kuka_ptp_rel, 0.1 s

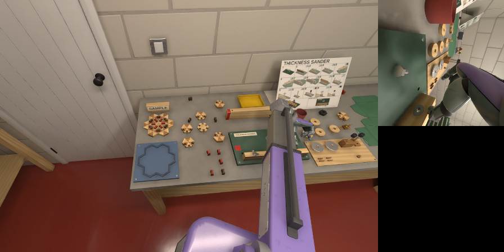R joints 2 78 206 -58 -90 37, 672 -196 77, -63 -47 -62, 62 -78 -4, 45, tips 15 4 122, 15 91 122, 6 36 86, -9 32 78, -18 32 70. Torso joints 699. Base. Camera 27 196 831, 57 20 -80, 33 -94 0

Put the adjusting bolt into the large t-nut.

PTP_REL {A1 -0.28, A2 0.54, A3 -23.7, A4 3.12, A5 7.28, A6 -2.56}
GRIP(34.2)
SET_thumb({thumb_x 0.1, thumb_y 2.3, thumb_z 0.0})
SET_index({index_x -0.3, index_y -2.2, index_z 0.2})
